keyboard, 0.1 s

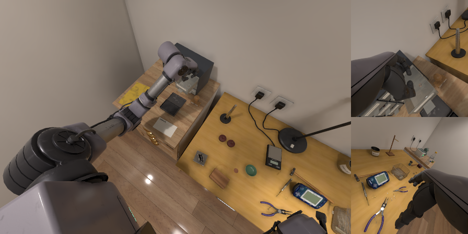R 481 587 -165, 12 99 7, 95 -10 -30, 96, tips 15 -12 123, 26 105 124, 5 106 125, -16 106 122, -40 102 103. L 72 561 497, 2 100 0, -79 1 -61, 5, tips 16 -33 109, 22 -62 110, 5 -43 74, -11 -40 66, -27 -38 59. Base. Camera 1547, 0 90 43, 100 0 0

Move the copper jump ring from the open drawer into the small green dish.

L> thumb 0 1 0 index -1 2 -1 middle 0 0 -1 ring 0 0 -1
